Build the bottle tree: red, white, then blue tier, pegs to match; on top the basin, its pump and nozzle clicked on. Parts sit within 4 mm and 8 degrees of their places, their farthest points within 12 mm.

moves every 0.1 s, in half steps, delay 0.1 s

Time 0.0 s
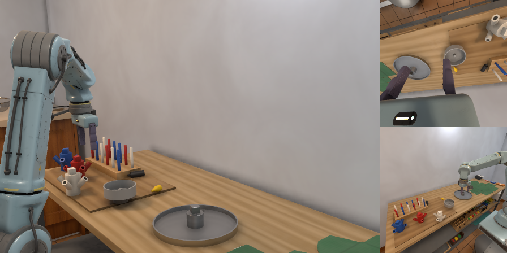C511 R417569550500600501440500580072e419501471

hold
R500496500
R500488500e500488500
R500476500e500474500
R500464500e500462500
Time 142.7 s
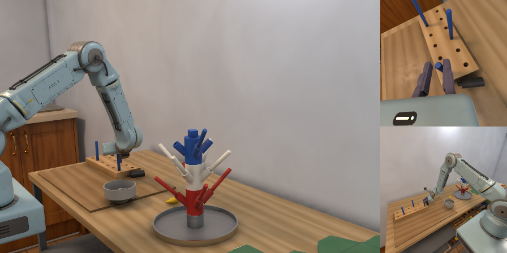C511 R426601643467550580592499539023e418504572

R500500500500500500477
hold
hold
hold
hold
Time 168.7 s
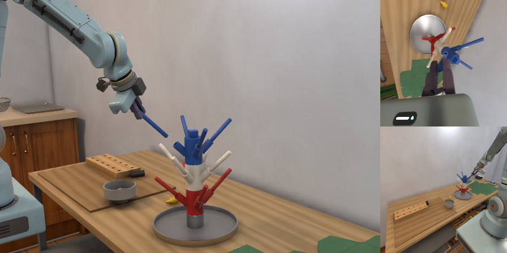C511 R468542518533585541528449581010e382455505

R513512505
hold
R499500501
hold
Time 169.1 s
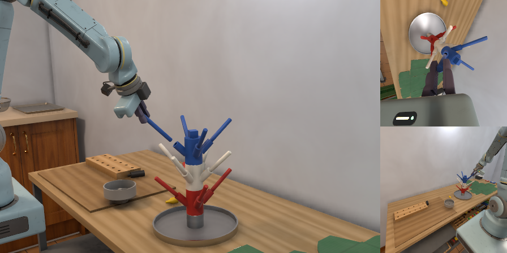C511 R470544519533585541528449581010e386456505

hold
hold
R508508503499498499500
R515518507
R517520506
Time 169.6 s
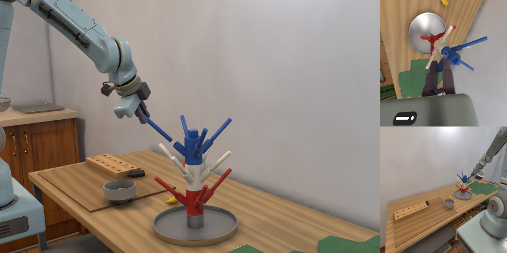C511 R470545519533585541528450582010e386456505

R513514505499500499500
R513508505
R515510505499500501500
R527516508498500504500
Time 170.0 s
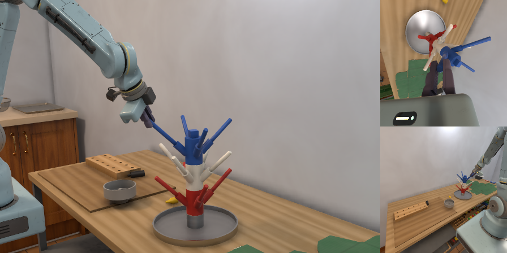C511 R473548520534585541527450582010e391457506

R534520512498500504500
R531526512498500504500
R525526509
R515520505
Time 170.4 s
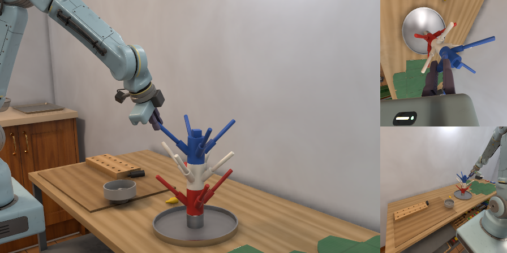C511 R479551522532586540528451583010e397459507

hold
hold
hold
R493512498502502496500
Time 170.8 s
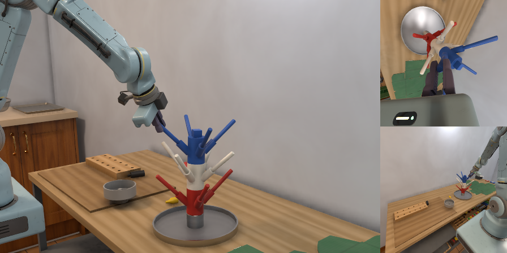C511 R480552522532586540528451583010e399460507

R482514495503502492500
R483510497
R494506500500500500513
hold
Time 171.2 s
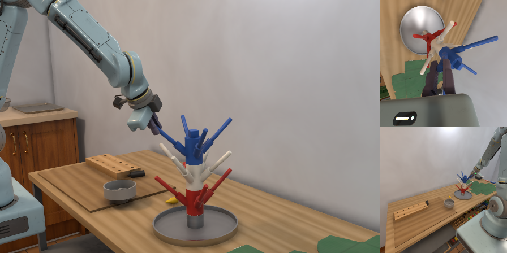C511 R477553522536584541526448581011e396459506

hold
hold
R499498499
R494484494
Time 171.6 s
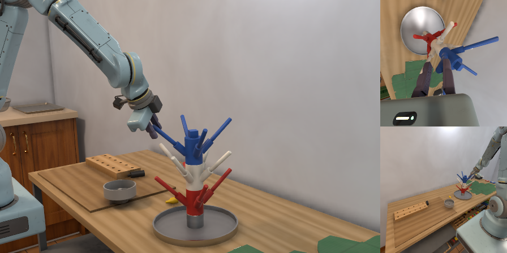C511 R477554522535584541527449582023e396459506

R489470491
R480464491
R476468495499500501503
R466490519496500504500
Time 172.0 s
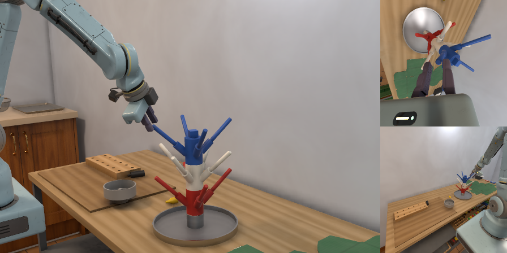C511 R474547520535584541527449582023e391457506

R457518547493500507500
R449544571489500508500
R446562582486500511500
R447572587484502515500
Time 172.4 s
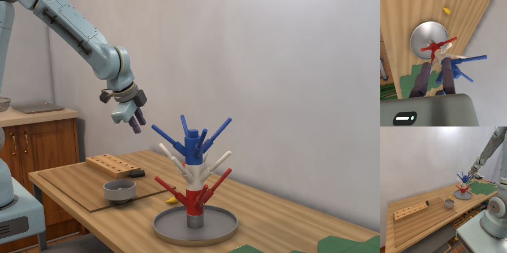C511 R464553532531588535530456585026e386456508

R450580590481502518500
R452582588478500518500
R450584587478502518500
R453584584480502519500
